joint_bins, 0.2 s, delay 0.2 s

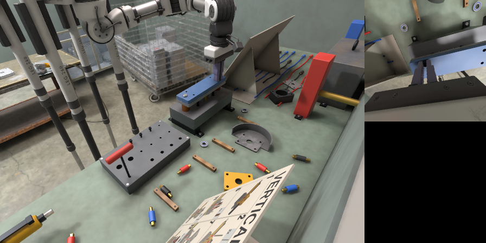R joints -61 99 87 104 81 91 -27, 728 74 994, 0 0 -100, -28 -96 0, 9. Torso joints 668. Base. Camera 966 -596 1343, -41 67 -62, 87 48 -5

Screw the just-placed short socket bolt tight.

129 122 124 127 132 134 208 0 129 128 128 128
